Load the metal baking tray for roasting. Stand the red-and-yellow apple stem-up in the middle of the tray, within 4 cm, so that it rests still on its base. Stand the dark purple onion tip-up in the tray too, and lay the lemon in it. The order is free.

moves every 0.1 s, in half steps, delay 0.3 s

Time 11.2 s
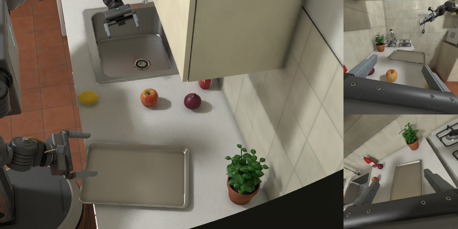C550 R454795455578550538525531408110e341773408 L465818622527507404406524475110e382821700

hold
R513504507
R533512519498498501500
R559522534494494502500
R579532547492492502500
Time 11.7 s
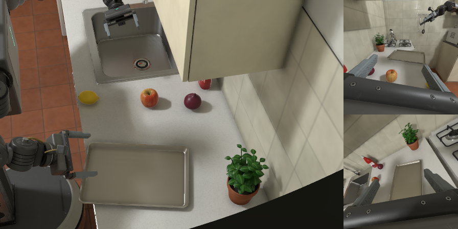C550 R454795455578550538525531408110e342773407 L465818622527507404406524476110e382821700

R591538556490492503500
R592538561490492503500
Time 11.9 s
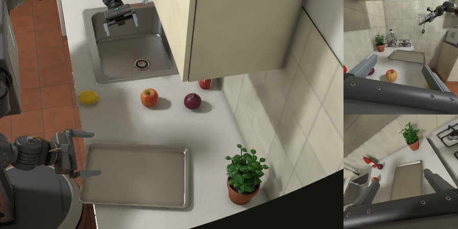C550 R459797458577551538526530408110e350772405 L465818622527507404406524475110e382821700

R590540566490490503500
R586540569492490502500
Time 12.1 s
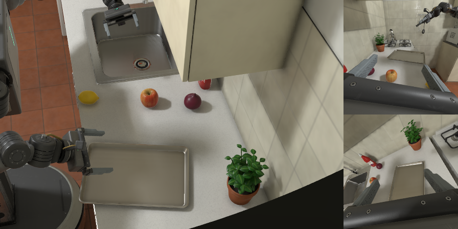C550 R468801463575553539529527408110e364772403 L465818622527507404406524475110e382821700

R583542573492490502500
R580544576490492503500
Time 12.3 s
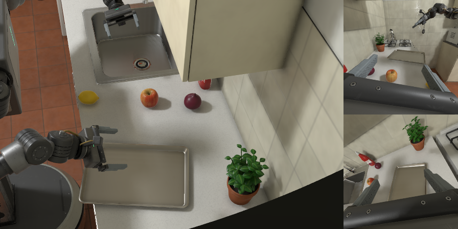C550 R478805470573555540532524408110e379775403 L465818622527507404406524475110e382821700

R577546579490492503500
R574546582490490503500
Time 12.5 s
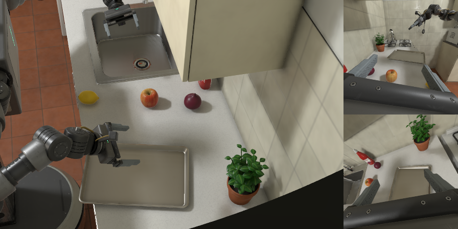C550 R486809477571557541535523409110e394779405 L465818622527507404406524475110e382821700

R569548581490490503500e614542563
R566548584490492503500e604532566
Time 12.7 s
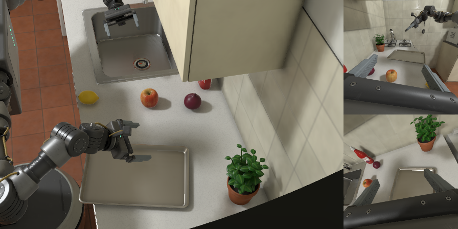C550 R494814485569559542537520409110e408785410 L465818622527507404406524475110e382821700

R562548585490492503500e598534574
R558550591490492503500e591534578
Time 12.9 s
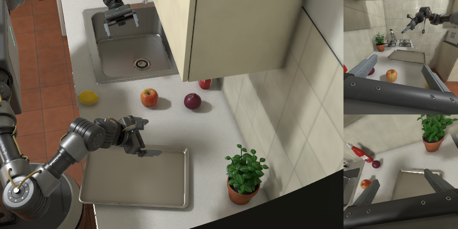C550 R502819493567561542541518410110e420790416 L465818622527507404406524475110e382821700

R554552592490490503500
R550550593490490501500
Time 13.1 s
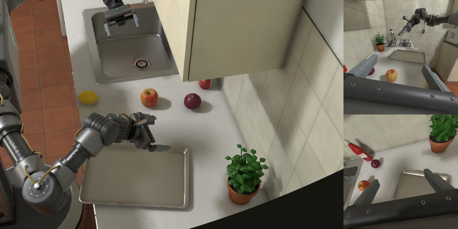C550 R508824502565563542543515411110e430793423 L465818622527507404406524475110e382821700

R546552595490490503500
R542550596490492503500
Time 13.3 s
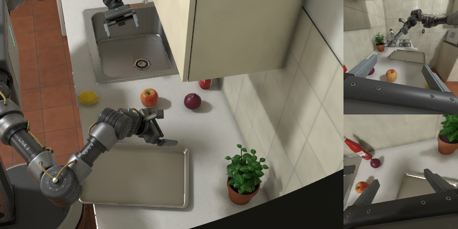C550 R512828509563565542545514412110e435795427 L465818622527507404406524475110e382821700

R539546599492492502500
R536546602492492500500
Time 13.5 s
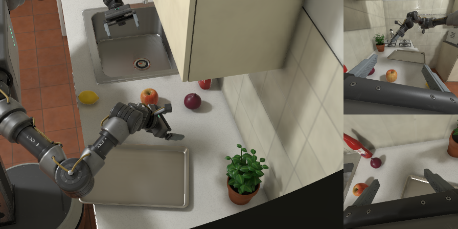C550 R519835521560568542549510414110e446799440 L465818622527507404406524475110e382821700

R533544605490490503500
R531542606490490503500
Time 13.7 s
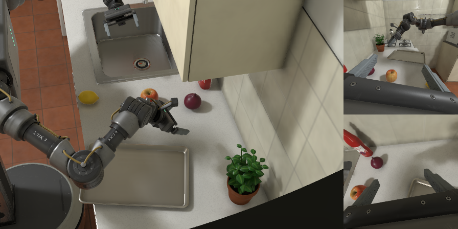C550 R522838529559569542551509414110e449800445 L465818622527507404406524475110e382821700

R527538607492492502500
R525534607492492500500
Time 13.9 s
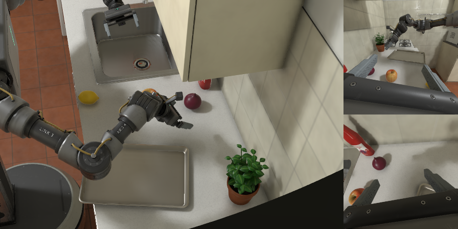C550 R525843539557571542554507416110e454803454 L465818622527507404406524475110e382821700

R521530607492492500500
R519522603492492502500
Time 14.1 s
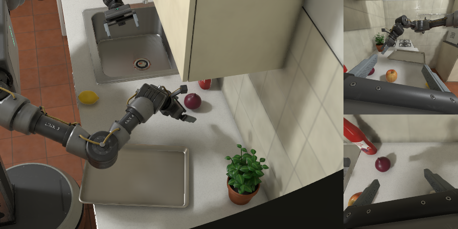C550 R529848553554574541557505418110e461804471 L465818622527507404406524475110e382821700

R514516586494494502500
R510508566496496501500
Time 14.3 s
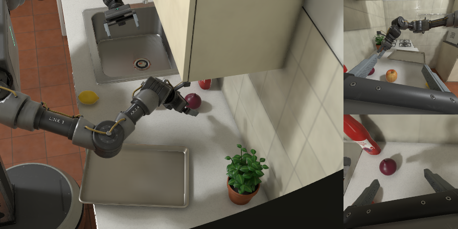C550 R531852564552575541560502420110e463804483 L465818622527507404406524475110e382821700

R506504540496498499500
hold
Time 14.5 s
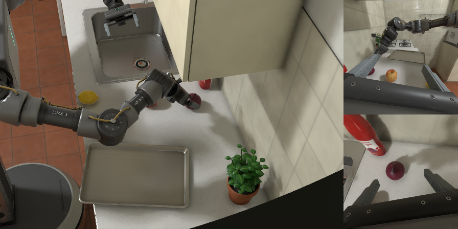C550 R533854573550577540562501421110e464803493 L465818622527507404406524475110e382821700

R500498500500500500500
R499500498
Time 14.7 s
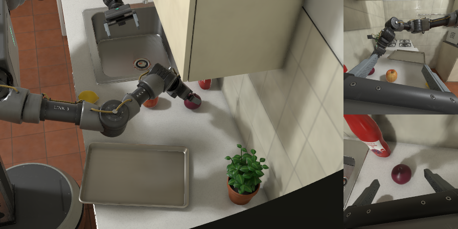C550 R533854578549577540563500422110e465802499 L465818622527507404406524475110e382821700

hold
R503506501500500500478
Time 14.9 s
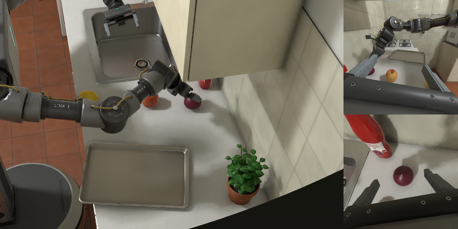C550 R533854579549577539563500422110e465802500 L465818622527507404406524475110e382821700

R508522506
R514544510
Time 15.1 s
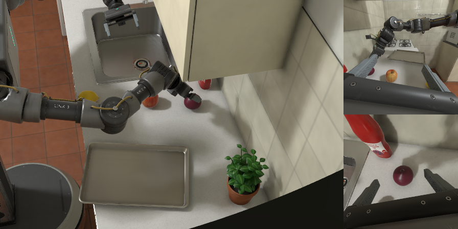C550 R533854578549577540563500422110e465802500 L465818622527507404406524475110e382821700

R519562513
R521566514
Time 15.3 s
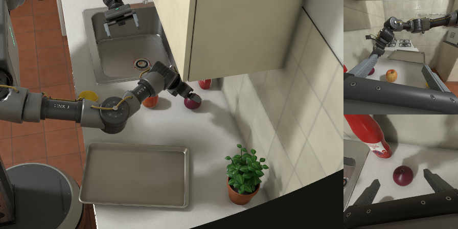C550 R534856579549577540563500422094e465803500 L465818622527507404406524475110e382821700

R517562516
R514550512
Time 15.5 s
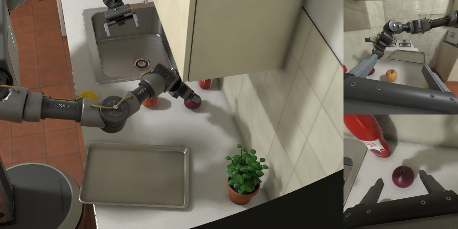C550 R536862580549578540563500422088e464805504 L465818622527507404406524475110e382821700

R511536509
R508526506
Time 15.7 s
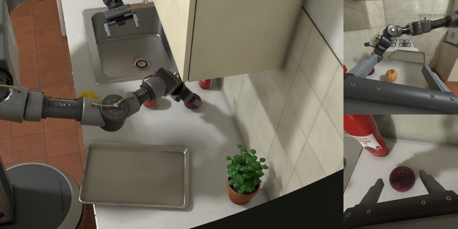C550 R538867581549578540563500422088e463807506 L465818622527507404406524475110e382821700

R505514503
hold
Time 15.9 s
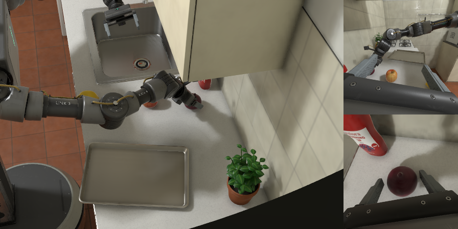C550 R539873583549578540563500422088e462809511 L465818622527507404406524475110e382821700

hold
R499498498500500500492
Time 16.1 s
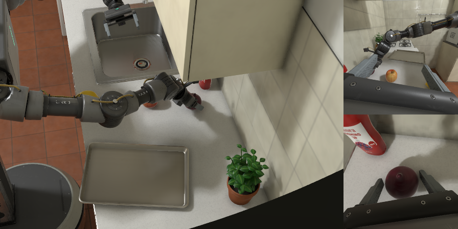C550 R540874583549578540563500422088e462810513 L465818622527507404406524475110e382821700

hold
hold
R500498500500500500492
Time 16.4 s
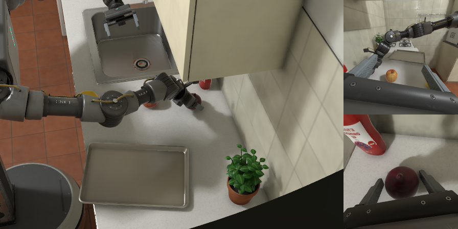C550 R540875583549578540563500422088e462810513 L465818622527507404406524475110e382821700

hold
R500500500500500500492
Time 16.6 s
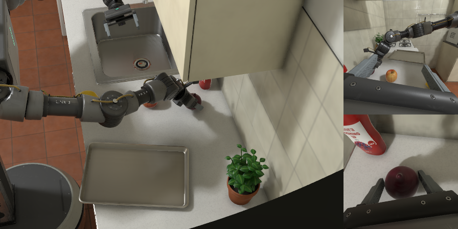C550 R540874583549578540563500422080e462810513 L465818622527507404406524475110e382821700

hold
hold
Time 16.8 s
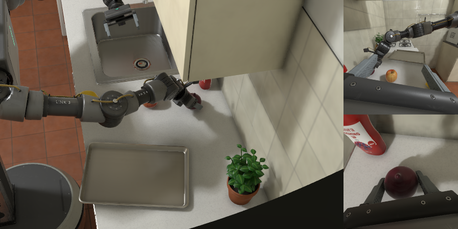C550 R540874583549578540563500422073e462810513 L465818622527507404406524475110e382821700

hold
R500488500
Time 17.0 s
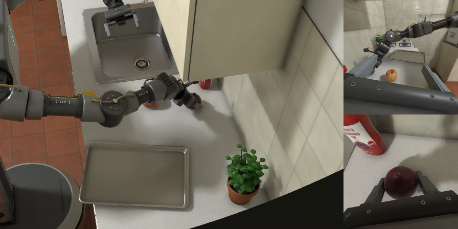C550 R540874583549578540563500422072e462810513 L465818622527507404406524475110e382821700

R500470500
R499446496
R495432491
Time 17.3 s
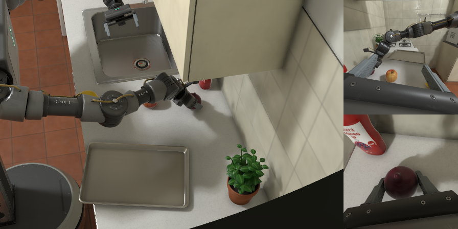C550 R540874583549578540563500422072e462810513 L465818622527507404406524475110e382821700

R495432485
R495446483
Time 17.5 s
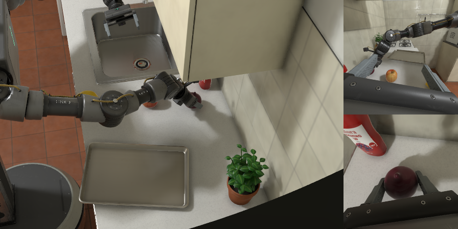C550 R540871583549578540563500422072e463807511 L465818622527507404406524475110e382821700

R496468487
R498486492
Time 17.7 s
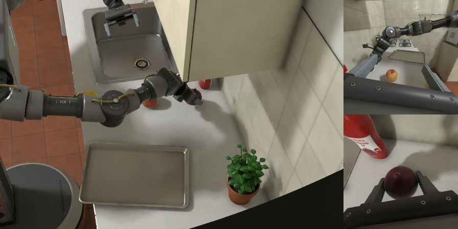C550 R540864582549577540563500422072e464804508 L465818622527507404406524475110e382821700

hold
hold
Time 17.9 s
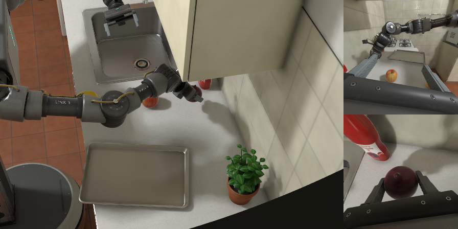C550 R539859580549578540563500422072e464802506 L465818622527507404406524475110e382821700

R498486480
R497472455500502500500
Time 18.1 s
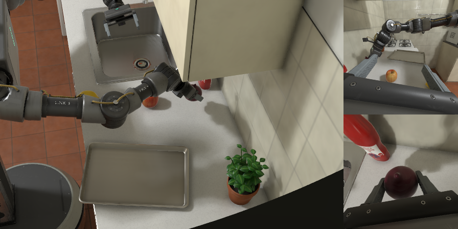C550 R539858580549578540563500422072e464802505 L465818622527507404406524475110e382821700

R492464421502504499500
R483468398502506499500
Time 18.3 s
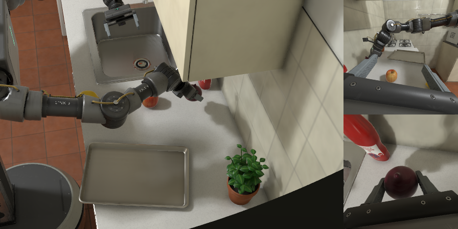C550 R539858580549578540563500422072e464802505 L465818622527507404406524475110e382821700

R476476384500508500500
R472486383500510500500
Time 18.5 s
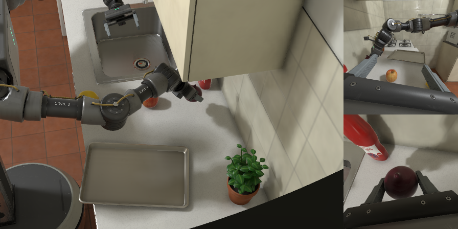C550 R538855575550578539562500421072e465801496 L465818623527507404406524475110e382821700

R470494384500510500500
R468502384500510500500
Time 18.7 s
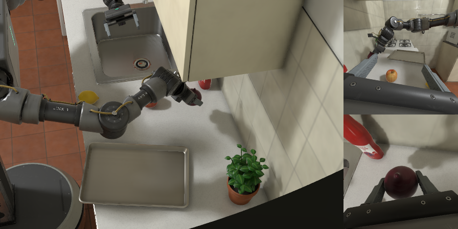C550 R536852564551577538560500420072e464801484 L465818622527507404406524475110e382821700

R466506383501510502500
R463516382499510503500
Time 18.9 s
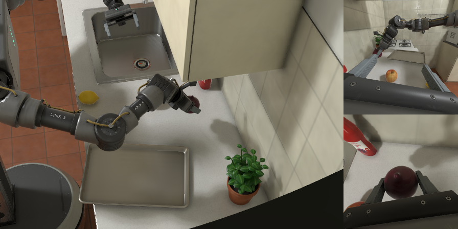C550 R534851552552577536557500418072e462802473 L465818622527507404406524476110e382821700

R463524386500510500500
R464532390500510500500
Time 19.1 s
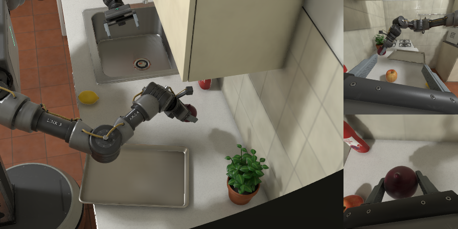C550 R531851543554577535555500416072e460802468 L465818622527507404406524475110e382821700

R462540399500510500500
R464548411500508500500
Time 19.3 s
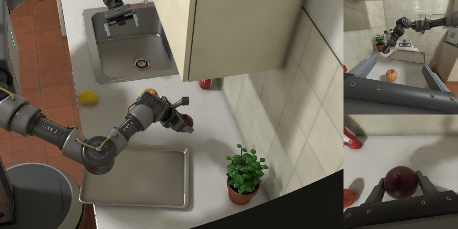C550 R527853528554577532551500414072e453804453 L465818622527507404406524475110e382821700

R468554430500506500500
R474556449501506502500
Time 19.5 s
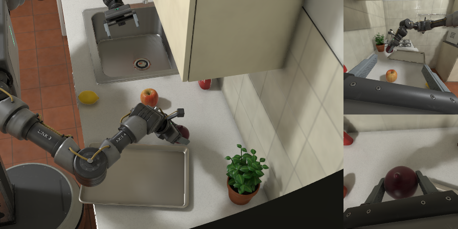C550 R523856517556577530548500412072e447805444 L465818622527507404406524476110e382821700

R478552469
R485546484500502500500
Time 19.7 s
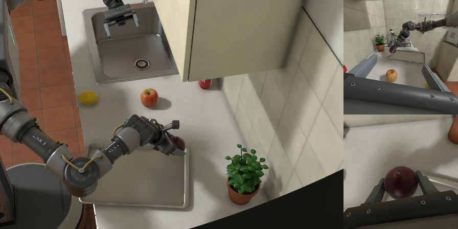C550 R519861509557577529545500411072e442807438 L465818622527507404406524475110e382821700

R489534493
R492524496
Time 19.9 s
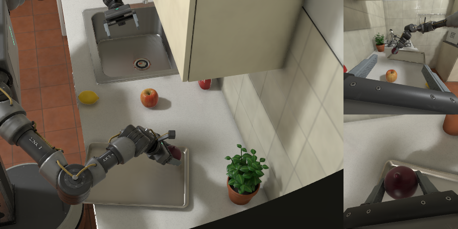C550 R518866505557577528544500410072e440808436 L465818622527507404406524475110e382821700

hold
R498502501
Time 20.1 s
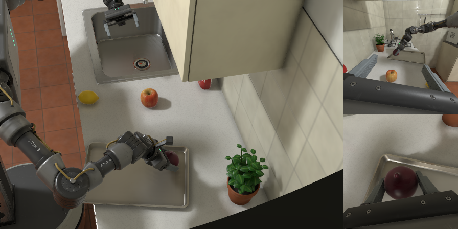C550 R516872503557577528543500410072e438811434 L465818622527507404406524475110e382821700

hold
hold
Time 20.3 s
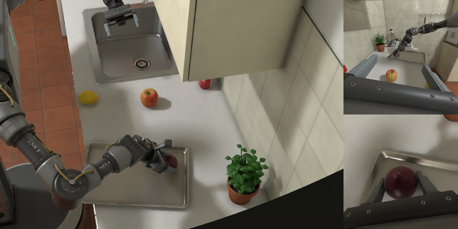C550 R515873503557577528543500410072e437811434 L465818622527507404406524475110e382821700

R498504501500500500522
hold
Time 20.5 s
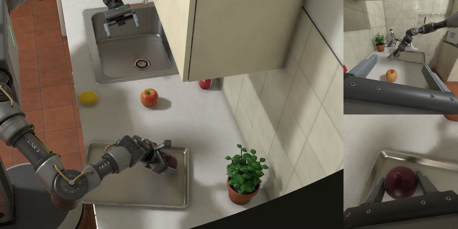C550 R515873503557577528543500410072e437812434 L465818622527507404406524475110e382821700

hold
hold
hold
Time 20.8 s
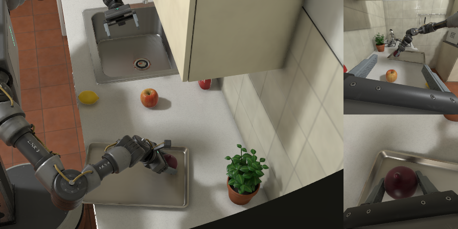C550 R515874503557577528543500410081e437812434 L465818622527507404406524475110e382821700

hold
R497486499
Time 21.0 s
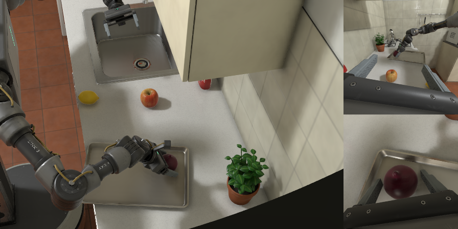C550 R515874503557577528543500410094e437812434 L465818622527507404406524475110e382821700

R492466496
R482442497
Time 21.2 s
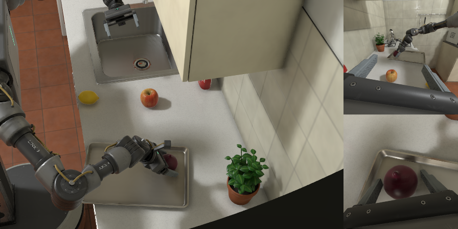C550 R515874503557577528543500410094e437812434 L465818622527507404406524475110e382821700

R472420504498498501500
R465412523498494501500
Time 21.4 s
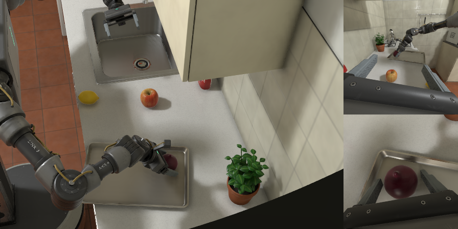C550 R514871502557577528543500410094e437810433 L465818622527507404406524475110e382821700

R463416549499488503500
R460434575499484503500
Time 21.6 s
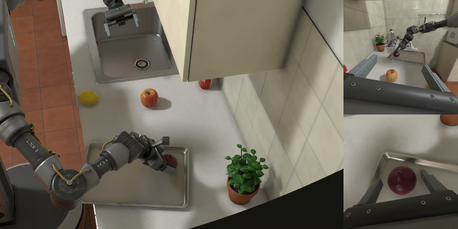C550 R512864503557577528544500410094e437807432 L465818622527507404406524475110e382821700

R465454595497482503500
R468474606497480503500
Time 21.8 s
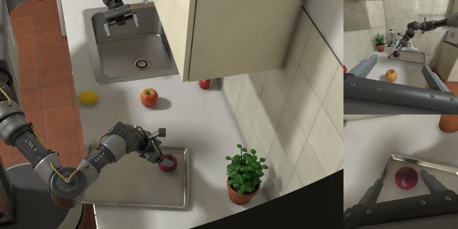C550 R508855507556577529547500412094e439803433 L465818622527507404406524475110e382821700

R472486611497478505500e555492571
R472496613499478504500e551492576
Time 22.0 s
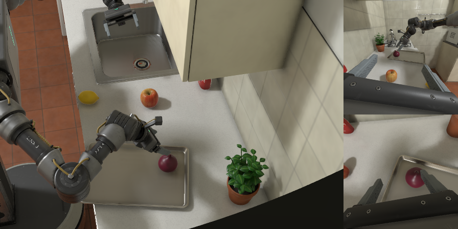C550 R504850516554578532552499415094e443802437 L465818622527507404406524475110e382821700

R472502613499478503500e548484581
R474508613499480503500e544488583
